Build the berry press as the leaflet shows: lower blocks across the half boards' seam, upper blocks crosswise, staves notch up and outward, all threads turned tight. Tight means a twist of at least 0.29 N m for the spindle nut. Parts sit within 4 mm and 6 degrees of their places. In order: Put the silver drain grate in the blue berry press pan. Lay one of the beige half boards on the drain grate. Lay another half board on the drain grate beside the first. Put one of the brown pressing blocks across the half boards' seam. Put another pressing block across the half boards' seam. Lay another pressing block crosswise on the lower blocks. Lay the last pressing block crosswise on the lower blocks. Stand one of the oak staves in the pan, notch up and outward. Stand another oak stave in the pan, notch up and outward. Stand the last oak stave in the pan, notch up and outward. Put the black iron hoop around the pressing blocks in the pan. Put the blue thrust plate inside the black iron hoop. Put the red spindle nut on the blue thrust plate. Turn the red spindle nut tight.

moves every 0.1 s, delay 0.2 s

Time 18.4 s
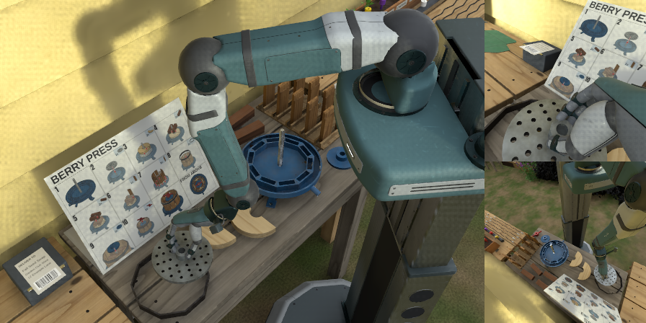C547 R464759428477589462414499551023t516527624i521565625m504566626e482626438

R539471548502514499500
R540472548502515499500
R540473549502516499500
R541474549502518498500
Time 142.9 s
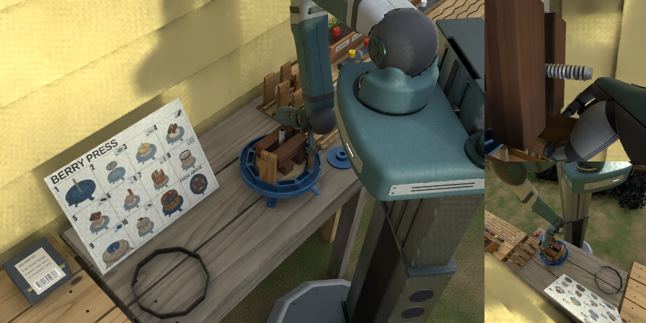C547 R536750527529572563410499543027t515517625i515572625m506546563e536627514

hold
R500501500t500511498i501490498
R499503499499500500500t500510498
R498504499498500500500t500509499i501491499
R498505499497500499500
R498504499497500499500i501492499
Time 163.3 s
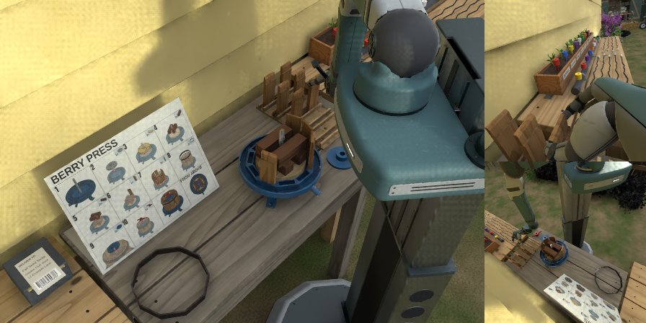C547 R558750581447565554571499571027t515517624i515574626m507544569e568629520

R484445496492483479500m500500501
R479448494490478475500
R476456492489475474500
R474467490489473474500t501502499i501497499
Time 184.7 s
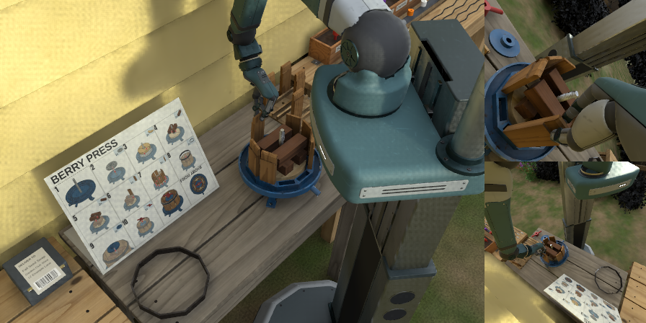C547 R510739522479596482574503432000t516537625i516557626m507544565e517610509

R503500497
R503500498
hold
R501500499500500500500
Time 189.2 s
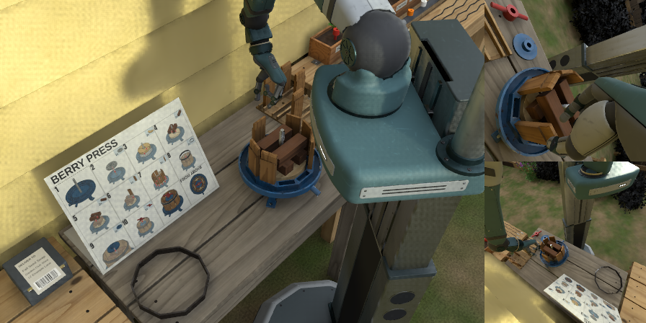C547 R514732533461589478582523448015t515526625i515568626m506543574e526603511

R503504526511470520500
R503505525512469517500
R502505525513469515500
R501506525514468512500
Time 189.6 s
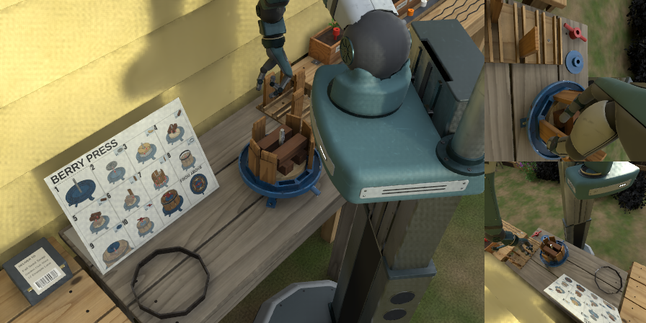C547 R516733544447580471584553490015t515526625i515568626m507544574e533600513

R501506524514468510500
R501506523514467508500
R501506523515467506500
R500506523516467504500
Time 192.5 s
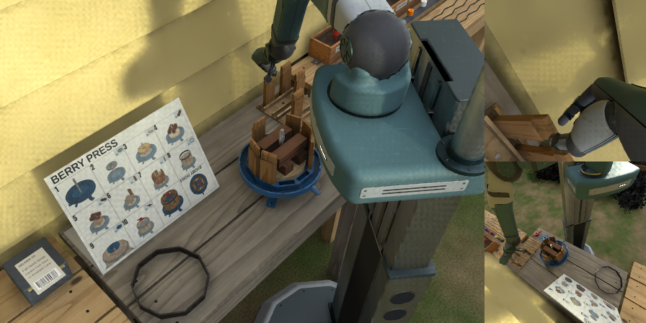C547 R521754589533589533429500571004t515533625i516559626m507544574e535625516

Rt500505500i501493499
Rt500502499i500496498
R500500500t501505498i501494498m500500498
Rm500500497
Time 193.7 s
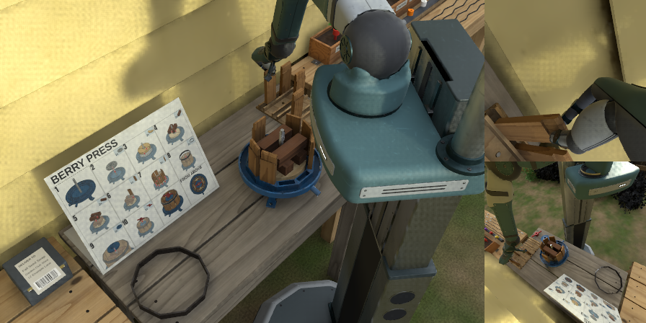C547 R520745588535588532426506567000t515535625i516555626m507544568e535619516

R489485473484476481500
R489490472483473481500
R490494472482472482500
R491496472482472483500
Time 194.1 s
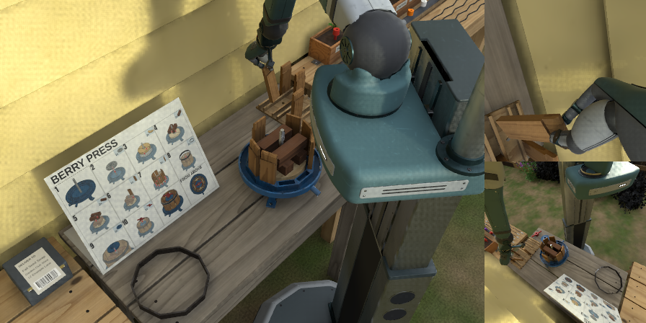C547 R516740578547584528415535539000t515535625i516555626m507544569e530607514

R491496472482471485500
R493497471481470486500
R496498471480470488500
R499498472479470489500
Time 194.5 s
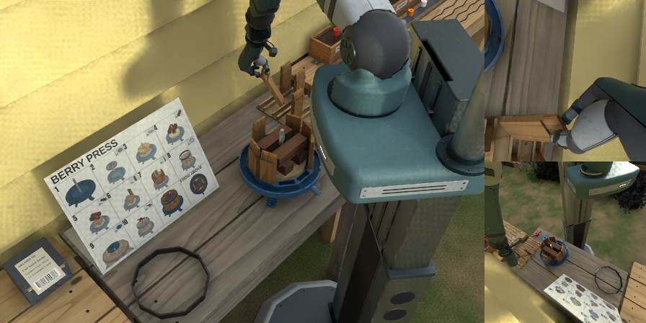C547 R513738565553580529421559485000t515535625i516555626m507544569e526605512

R502498472478470491500
R504498472478471493500
R506498472477472495500
R507498472476472497500
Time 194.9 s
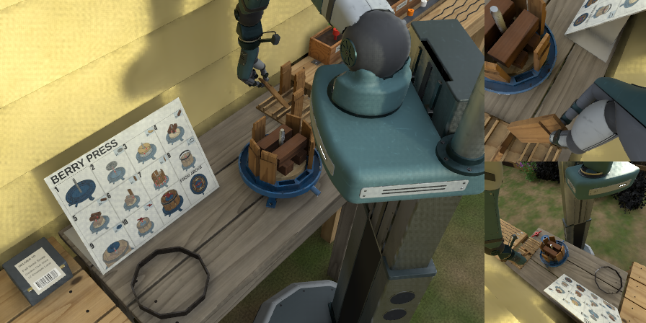C547 R514737555551581527441557442000t515535625i516555626m507544569e522608511

R509497473474472499500
R509497474474474501500
R509498474474477502500
R507498476475479503500
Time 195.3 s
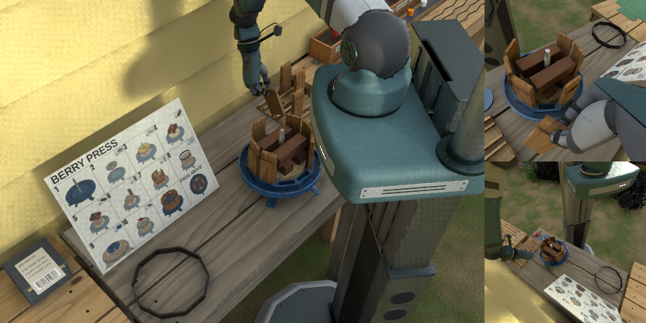C547 R517736543544588516473530409000t515535625i516555626m507544569e521613511

R506498482480485503500
R504499488487491503500
R502500494494495502500
hold
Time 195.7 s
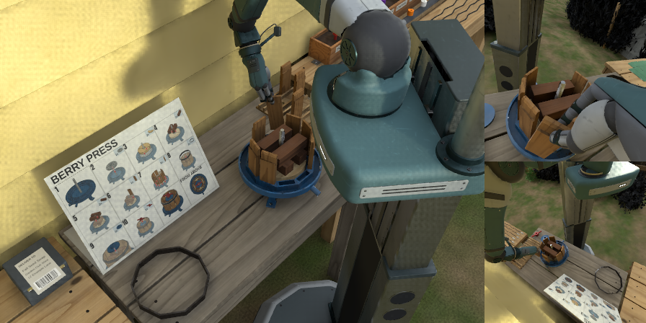C547 R520735534537593499495501400000t515535625i516555626m507544569e521619512

hold
hold
R501500497500498502500t501505499i501494498m500500501
R503500494500495505500t501508498i502492497m500500499
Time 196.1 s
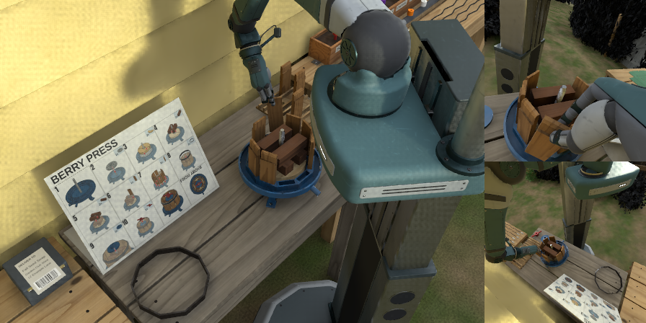C547 R519735534537593499496500400000t515535625i516555626m507544569e521620512

R506501490500491510500m500500497
R507502487501488513500
R507502486501487513500m500500497
R506501488501489510500m500501498
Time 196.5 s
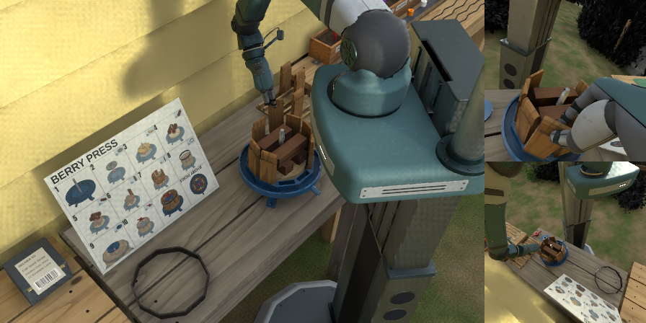C547 R521736530523597504510502401000t515535625i517555626m507544567e522613511

R504503493501493506500
R502505498
R500504500
R500502500500500500500
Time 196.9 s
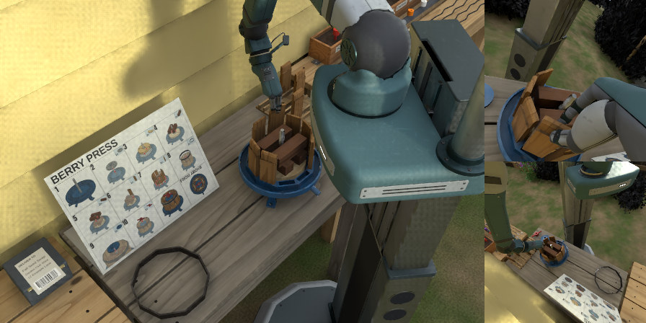C547 R522738527514599507519504402000t515535625i517555626m507545565e523608511

hold
hold
R498500500500502498500
R495500500501505495500
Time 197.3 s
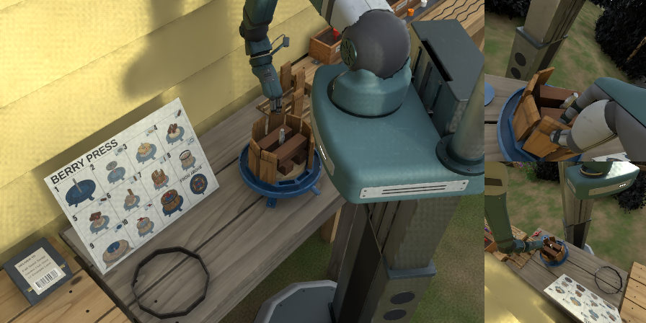C547 R522738527514599507519504402000t515535625i517555626m507545565e523609511

R490500499501508491500
R488501499502510489500
R491502500502509491500
R494502500501506494500
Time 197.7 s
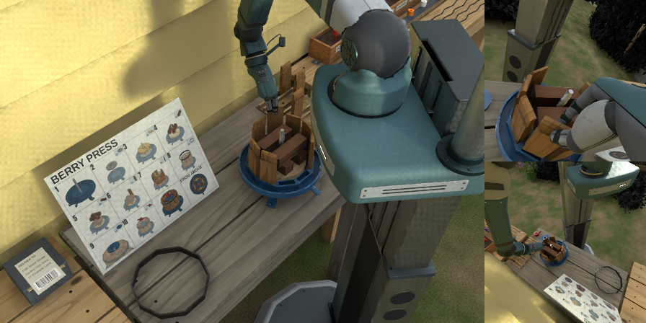C547 R519738527526596506509504400000t515535625i517555626m507545565e519612510

R498501500501503497500
hold
hold
hold
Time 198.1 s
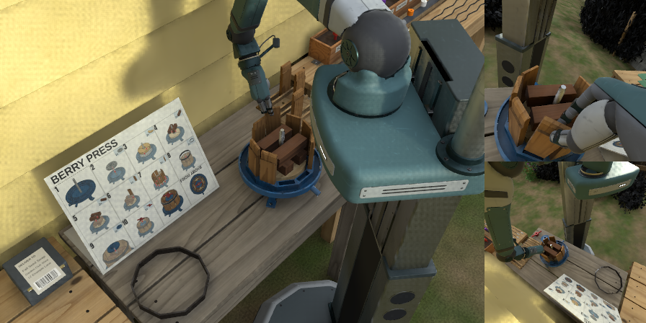C547 R518739527532595506503505400000t515535625i517555626m507545565e518614510

R500500501
R499500502
Rt502508498i500493498m500500499
R500500500
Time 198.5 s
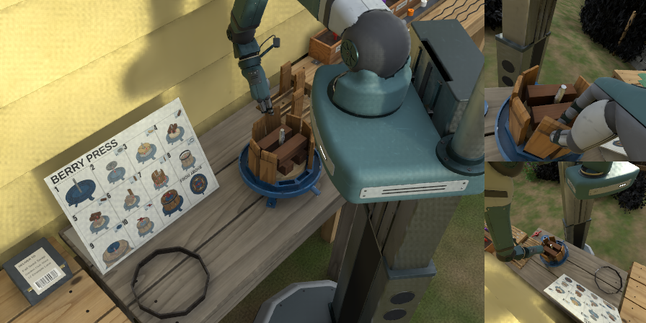C547 R518739528531595506503505400000t515535625i517555626m507545565e518614510

R501502500
R501505500
R500506500
R500506500
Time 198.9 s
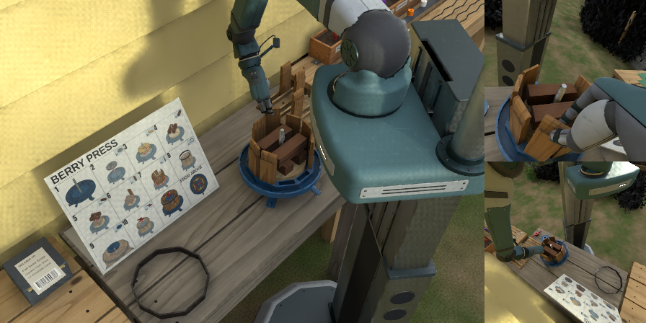C547 R518740528531595506503505400000t516536625i516555626m507545564e518615510

R501506500
R502506500
R503505500500500500500
R503505500500500501500
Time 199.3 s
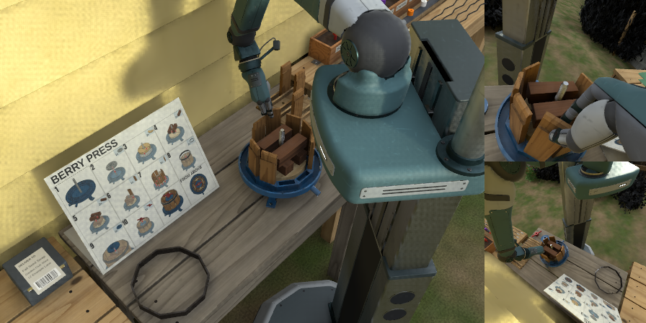C547 R518742528531595506503505400000t517536625i516555626m507545564e518617510

R504506500
R499500500500500500500t498507498i501492497
hold
hold
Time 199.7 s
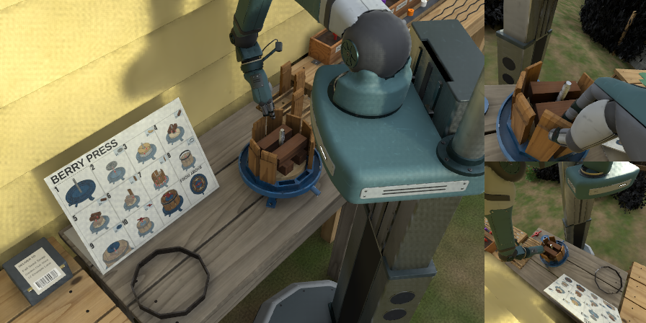C547 R519742528531595506503505400000t517536625i516555626m507545564e519617511

R500500500
hold
hold
R499499500
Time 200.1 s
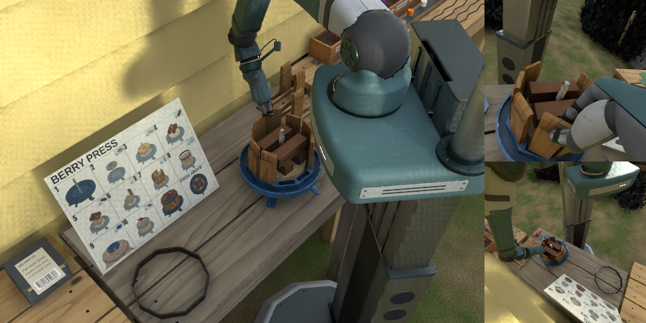C547 R519742528531595506503505400000t516536625i516555626m507545564e519617510

R500497500
R502497501
R505498501500501500500
R504499501
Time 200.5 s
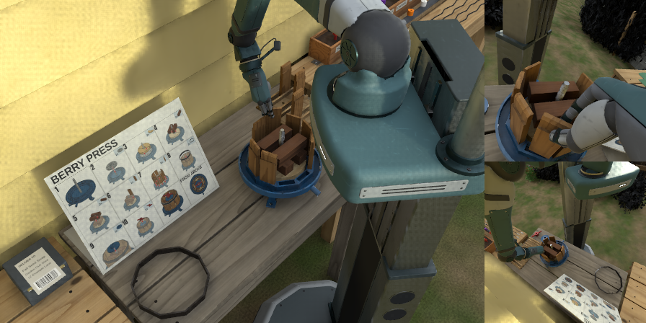C547 R519741528531595506503505400000t516536625i516555626m507545564e519616510

hold
hold
hold
R502500499501498502500
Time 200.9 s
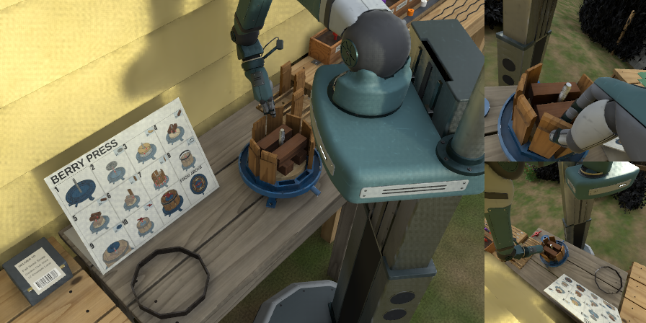C547 R520741528531595505502505400000t516536625i516555626m507545564e520616511

R504499498501496504500
R505498498501495505500
R504498498501496505500t498507497
R503499499501497503500
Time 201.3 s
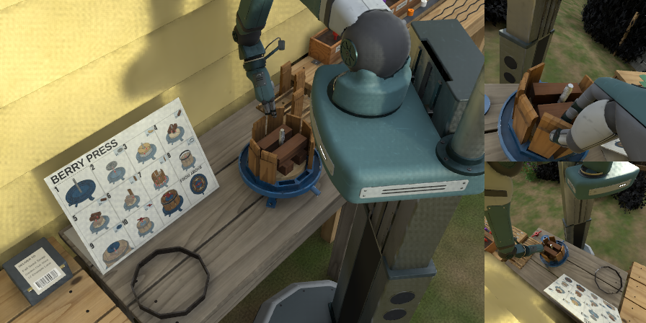C547 R521741528526596507506506400000t516536625i516555626m507545564e521613511

hold
R500500500
hold
hold
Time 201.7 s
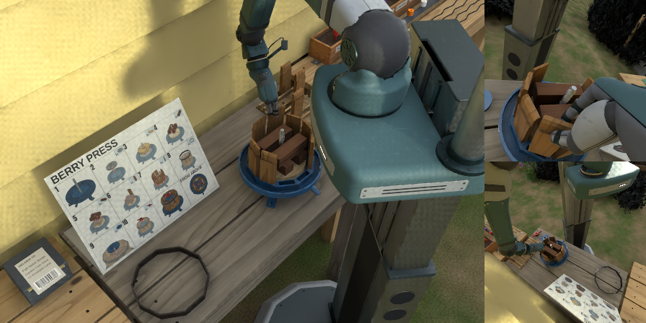C547 R522741527523597509508507401000t514535624i516555626m507545564e521612511

R501499500500501500500
R503498501
hold
R501500501t501507498
R499503500
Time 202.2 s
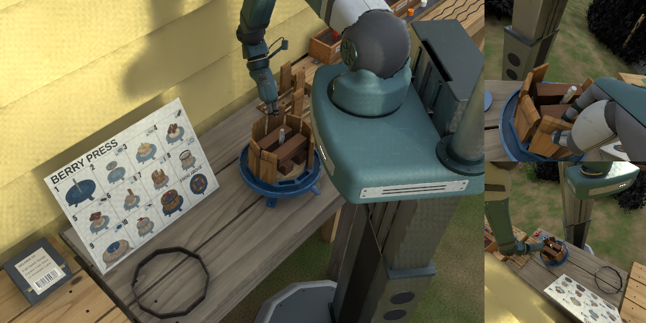C547 R522740528523597509507507401000t514535624i516555626m507545564e522611511

R499505500
R499506499
R500505499
R500505499
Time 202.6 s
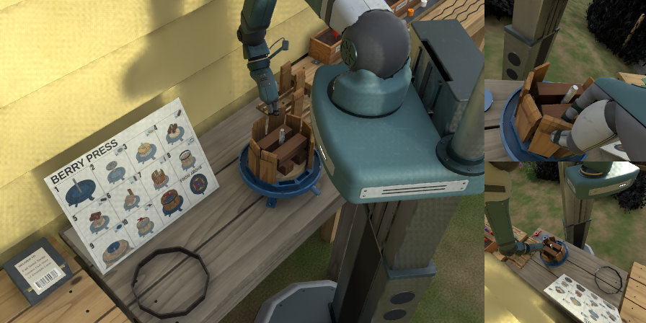C547 R522742528523597509508507401000t515535624i516555626m507545564e522613511

R501500500
hold
hold
hold
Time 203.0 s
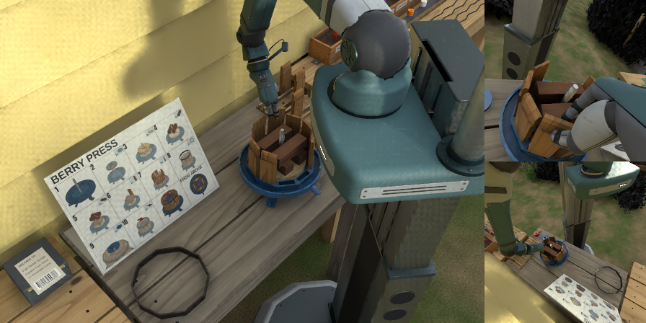C547 R522742528523597509508507401000t515535624i516555626m507545564e522613511

hold
hold
R501500501
R501499501500501500500
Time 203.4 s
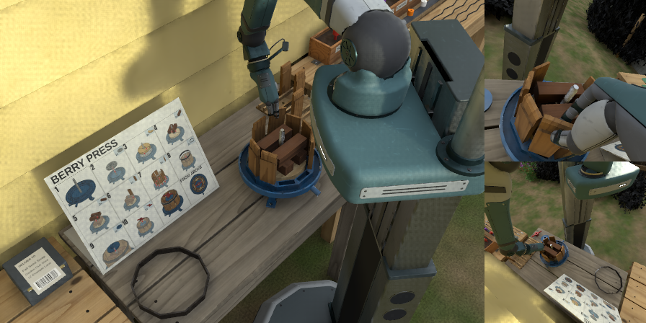C547 R522742528523597509508507401000t515536624i516555626m507545564e522613511

R498499500500503497500
R495499499501506494500
R493500499501507493500
R494501500501507493500
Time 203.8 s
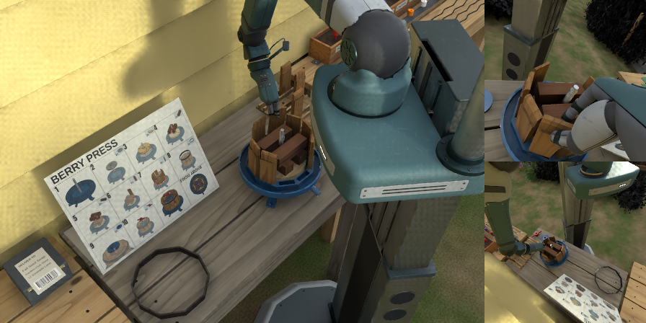C547 R522742528526596508505507400000t515535624i516555626m507545564e521614511

R496501500500505495500
hold
hold
hold
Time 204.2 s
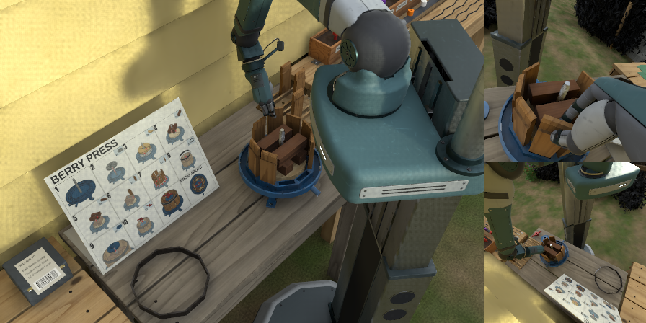C547 R520742528534594506497508400000t515535624i516555626m507545564e519616511

R499500500
R498500500500499500500
hold
hold
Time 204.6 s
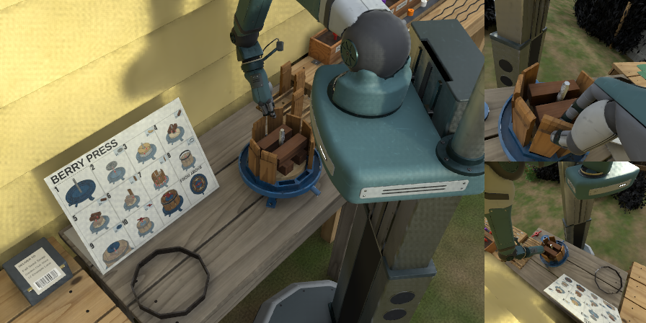C547 R520742528534594506497508400000t515535624i516555626m507545564e519617511

hold
R500498500
R499497499
R499497499
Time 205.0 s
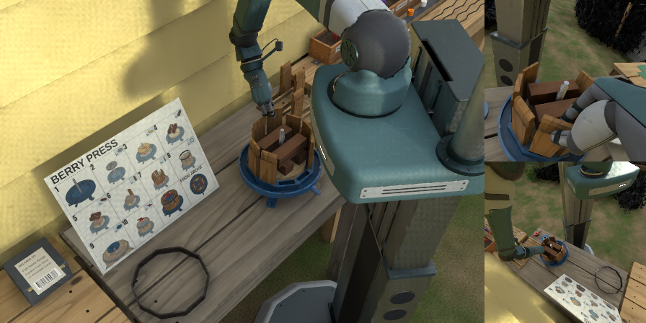C547 R520742528534594506498508400000t515535624i516555626m507545564e519616510

hold
hold
hold
R501500501501501500500
hold
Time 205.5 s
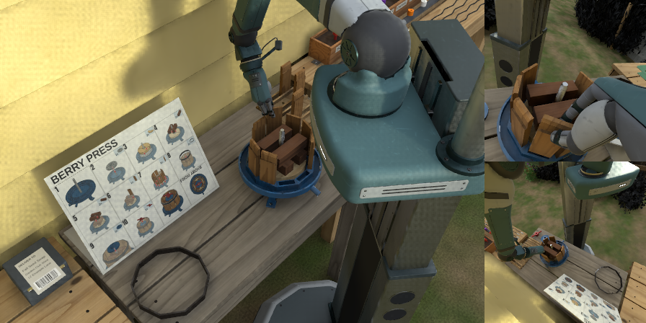C547 R519741527534594507498508400000t515535624i516555626m507545564e519616510

R501501501t502507499
R500504500
R500506500
R500506500
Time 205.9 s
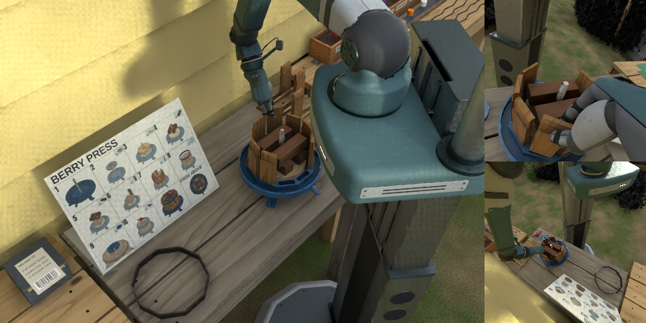C547 R520742528534594507497509400000t516535625i516555626m507545564e519616511

R500505500
R500500500
hold
hold
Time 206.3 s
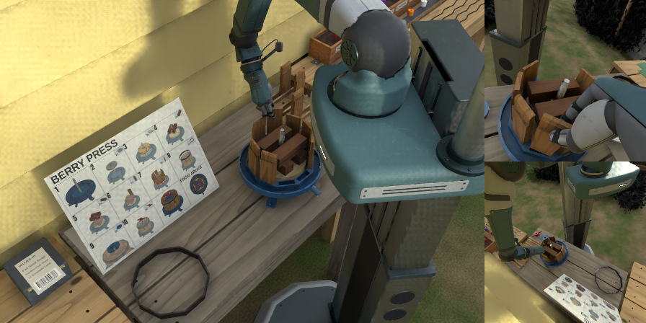C547 R519742528534594507497509400000t516535625i516555626m507545564e519617510

hold
hold
R500500499
Rt499508497
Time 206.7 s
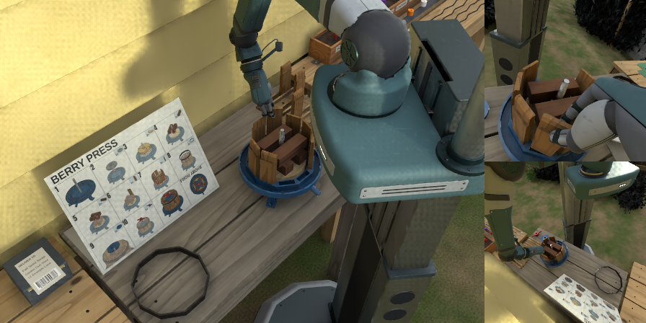C547 R520742528534594507497509400000t516535625i516555626m507545564e519617511

R500499500t499509497i501491497
R501498500m500500499
R504497499500497504500
R508496498501493508500
R510497498502491510500
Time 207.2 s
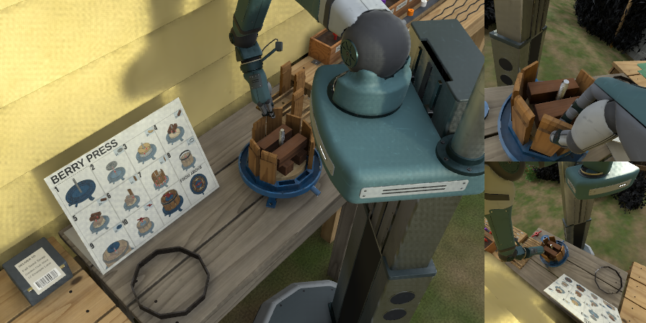C547 R520742528534594507497509400000t515535624i516555626m507545564e519615511

R510498498502491509500
R506498499501494506500
R502499500
hold
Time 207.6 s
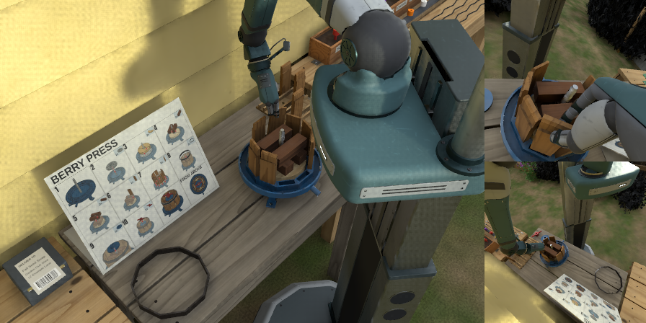C547 R523741527520597513508511401000t515535624i516555626m507545563e523609511

hold
hold
R498500500500502498500
R496500500501505496500
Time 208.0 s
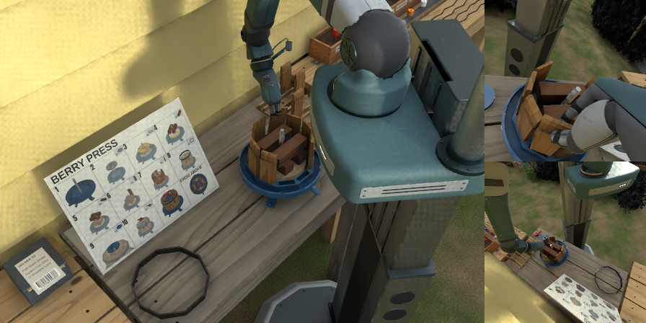C547 R523741527519597513509511401000t515535624i516555626m507545563e523609511

R495501500501506495500
R496501499501506495500
hold
R499500500500502499500
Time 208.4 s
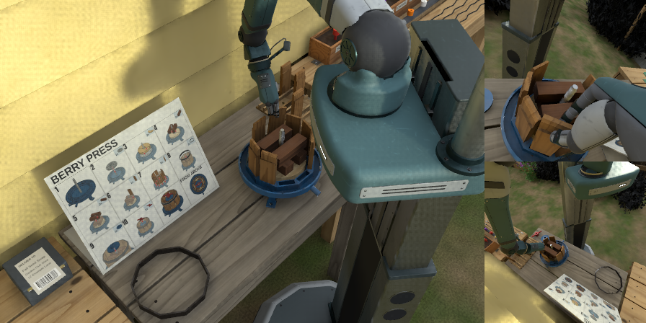C547 R522741527526596512502512401000t515535624i516555626m507545563e521611511

hold
R500500500
hold
R501500500500500500500
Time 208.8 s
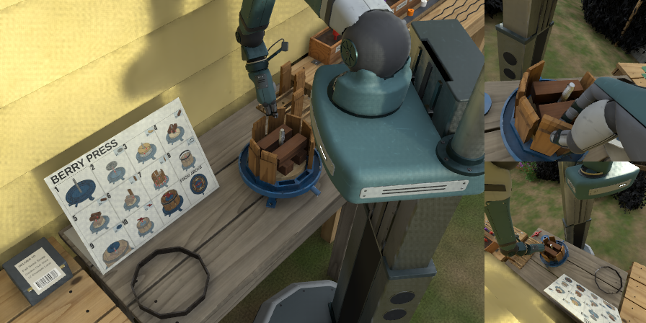C547 R522741527528595512501512401000t515535624i516555626m507545563e521611511

hold
hold
R499501500
R499503500t502509497m500500499
R500504499
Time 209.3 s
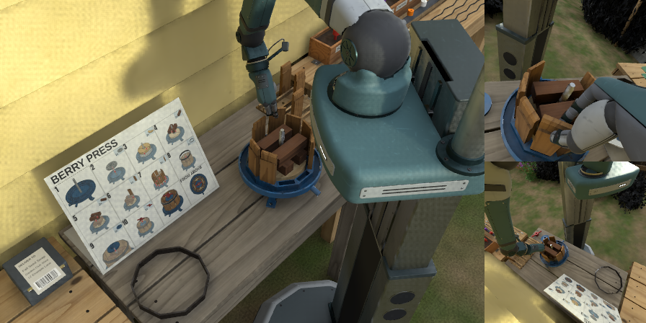C547 R522742527527595512501512401000t515535624i516555626m507545563e521611511

R500505500
R500505500
R499504500
R499503500500499500500
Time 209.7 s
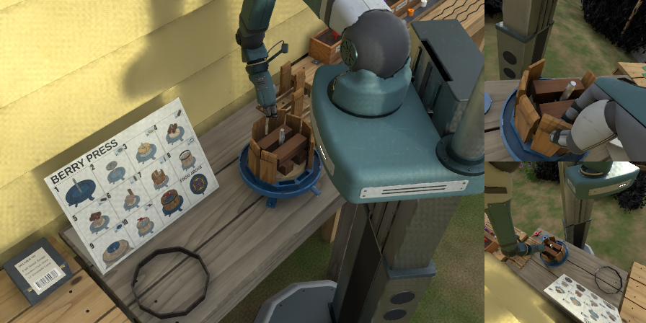C547 R522744527528595512501512401000t516535624i516555626m507545563e521613511

R499504500500498501500
R498505499
R498505499500499501500
R498504500500499501500
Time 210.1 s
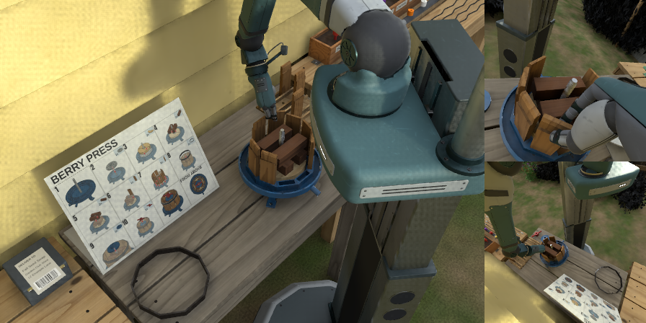C547 R521746527527596512502512401000t516535624i516555626m507545563e520615511

R499503500500499501500
R499502500
hold
R500500500500500500500
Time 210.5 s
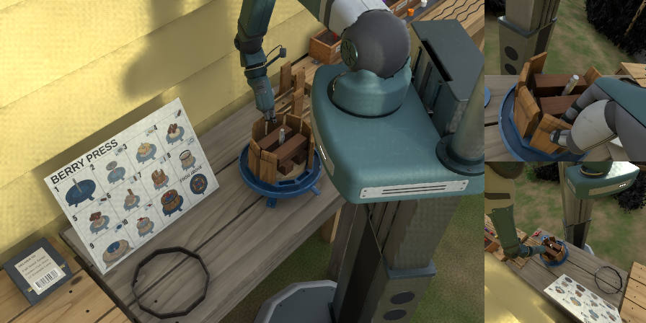C547 R521747527526596513504512401000t516535624i516555626m507545563e520616511

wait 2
Rt500505499i501496499
Rt500499500i500499500
Rt500498500i500502500
Rt500496500i499504500
